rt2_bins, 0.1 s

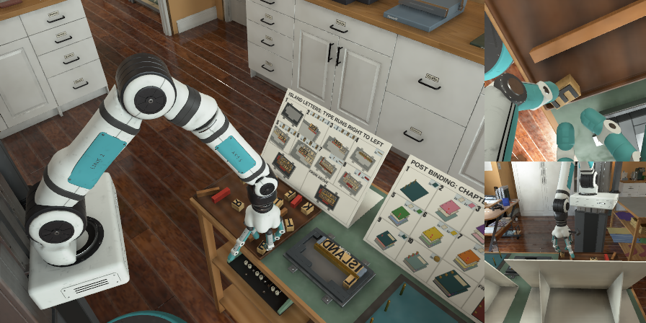R 539 2 59, 0 0 -100, 59 -81 0, 32, tips 0 -24 147, 113 -37 129, 14 19 146, -14 20 146, -112 -36 130. Base. Camera 288 -684 1057, 21 70 -68, 94 -33 -5

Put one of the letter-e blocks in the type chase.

0 128 128 128 128 128 128 204 128 128 128 128 128 128 128 128 128 128 128 128 128 128 128 128 128 128
